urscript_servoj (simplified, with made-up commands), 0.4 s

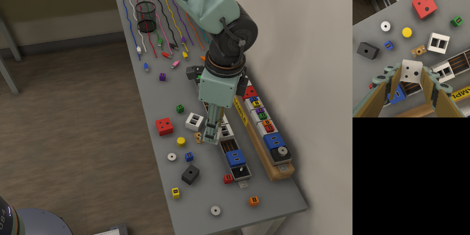R joints -3 36 105 -1 40 38, 776 33 89, -1 -1 -100, 56 83 -1, 43. Torso joints 28. Base. Camera 532 -459 817, 16 60 -78, 97 -25 1
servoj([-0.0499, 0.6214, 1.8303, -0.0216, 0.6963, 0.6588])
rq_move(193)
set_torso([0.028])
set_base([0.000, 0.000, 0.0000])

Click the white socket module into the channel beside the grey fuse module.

servoj([-0.1608, 0.6602, 1.7445, -0.0002, 0.7329, 1.3055])
rq_move(207)
set_base([0.000, 0.000, 0.0001])
